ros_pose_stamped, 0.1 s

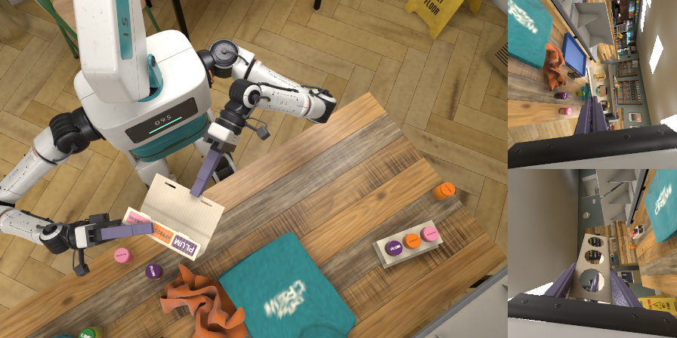R 419 -132 329, 41 89 19, -18 29 -94, 72. L 395 -9 335, 49 -80 -34, 18 -29 94, 2. Base. Camera 667 -2 1220, -27 15 -95, 49 87 0
right_pose: {position: {x: 0.4195, y: -0.1322, z: 0.3294}, orientation: {x: -0.595, y: 0.222, z: -0.056, w: 0.771}}
right_gripper: {position: 0.0721}
left_pose: {position: {x: 0.3946, y: -0.0091, z: 0.3354}, orientation: {x: 0.787, y: 0.225, z: 0.155, w: 0.553}}
left_gripper: {position: 0.0019}
base: {forward: 0.0000, left: 0.0000, turn_left: 0.000}

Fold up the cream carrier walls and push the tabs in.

right_pose: {position: {x: 0.4179, y: -0.1291, z: 0.3328}, orientation: {x: -0.617, y: 0.206, z: -0.073, w: 0.756}}
right_gripper: {position: 0.0625}
left_pose: {position: {x: 0.3947, y: -0.0090, z: 0.3355}, orientation: {x: 0.787, y: 0.224, z: 0.156, w: 0.553}}
left_gripper: {position: 0.0004}
